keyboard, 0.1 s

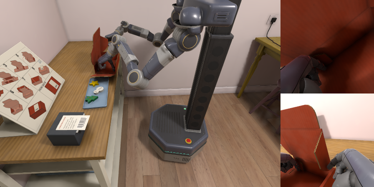R -244 455 1124, -2 65 -76, -96 -23 -17, 34, tips 15 15 124, 13 84 125, 6 44 75, -10 40 66, -21 39 60. L -248 536 928, -1 100 0, 100 1 -1, 66, tips 15 9 123, 15 -101 125, 7 -44 74, -10 -40 66, -22 -39 60. Base. Camera 1310, -1 63 78, 100 2 0

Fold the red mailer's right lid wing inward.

R> r1 s11 x4 L> x15
